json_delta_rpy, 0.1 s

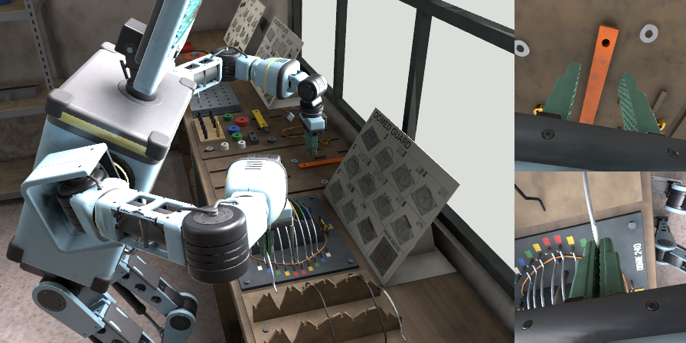R 388 -136 114, 0 0 -100, -95 -31 0, 3. L 497 418 71, -1 0 -100, -30 95 0, 40. Base. Camera 464 -1029 868, -8 85 -52, 100 8 -4

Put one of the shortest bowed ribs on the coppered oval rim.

{"right": {"position": {"x": -7.1, "y": 21.2, "z": -0.3}, "grip": 0.00}}
